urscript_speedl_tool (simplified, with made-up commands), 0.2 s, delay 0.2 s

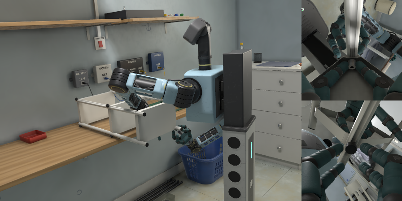R 113 550 1512, -46 -68 -57, -75 64 -16, 25, tips 18 -21 131, 19 21 131, -19 20 131, -19 -20 131. L 66 512 1518, 75 63 20, 48 -73 49, 112, tips 19 92 115, 19 -92 115, -19 -12 132, -19 13 133. Base. Camera 1346, -2 23 97, 100 8 0

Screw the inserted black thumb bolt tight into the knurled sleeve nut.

right: speedl(in_tool([0.001, -0.004, -0.004, 0.01, -0.01, 0.18]), a=5)
right: rq_move(231)
right: set_thumb([0.000, 0.017, 0.000])
right: set_index([0.000, -0.015, 0.000])
right: set_middle([0.000, -0.011, 0.000])
right: set_ring([0.000, 0.011, 0.000])
left: speedl(in_tool([0.000, 0.000, 0.000, 0.00, 0.00, 0.00]), a=5)
left: rq_move(0)
left: set_thumb([0.000, 0.000, 0.000])
left: set_index([0.000, 0.000, 0.000])
left: set_middle([0.000, 0.000, 0.000])
left: set_ring([0.000, 0.000, 0.000])
set_base([0.000, 0.000, 0.00])
